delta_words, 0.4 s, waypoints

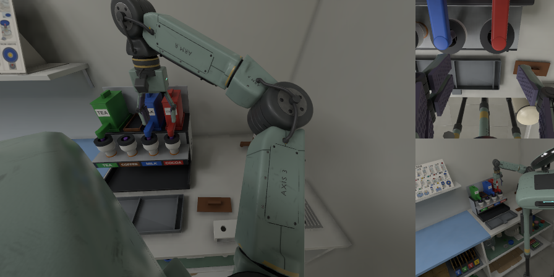R -157 225 397, -1 100 1, 100 1 5, 76. Base. Head 42 38. Camera 545, 0 62 79, 100 0 0

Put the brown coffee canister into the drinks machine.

R right 142 down 21 away 37 cw 13 tipright 3
